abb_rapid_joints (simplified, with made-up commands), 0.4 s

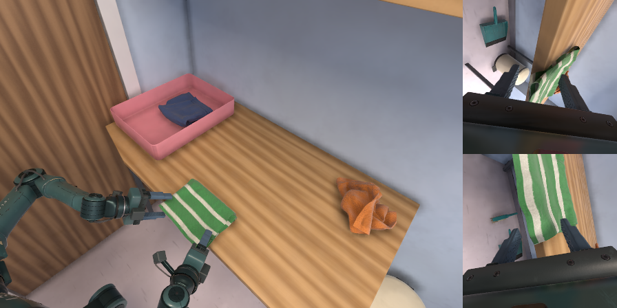R joints 101 49 -106 129 -151 48 5, 503 -73 763, 76 44 -47, 53 -1 85, 69. L joints 66 53 -66 131 -147 65 159, 500 117 761, 80 -34 -50, 53 -1 85, 69. Torso joints 104. Base. Camera 328 -340 1475, 51 47 -72, 70 -72 2
T_ROB_R: MoveAbsJ [101.3,48.9,-106.4,128.5,-150.9,48.5,4.6], v10, fine, tool0;
T_ROB_R: g_MoveTo 68.8;
T_ROB_L: MoveAbsJ [65.8,52.9,-66.5,131.5,-147.0,65.3,159.3], v10, fine, tool0;
T_ROB_L: g_MoveTo 68.7;
Set_torso [104.5];
Set_base [0.0,0.0,0.0];

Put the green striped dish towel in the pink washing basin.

T_ROB_R: MoveAbsJ [101.2,48.4,-106.3,127.0,-150.4,47.6,4.0], v20, fine, tool0;
T_ROB_R: g_MoveTo 65.8;
T_ROB_L: MoveAbsJ [65.9,52.4,-66.4,130.1,-146.6,64.6,158.5], v20, fine, tool0;
T_ROB_L: g_MoveTo 65.7;
Set_base [0.1,0.0,0.0];
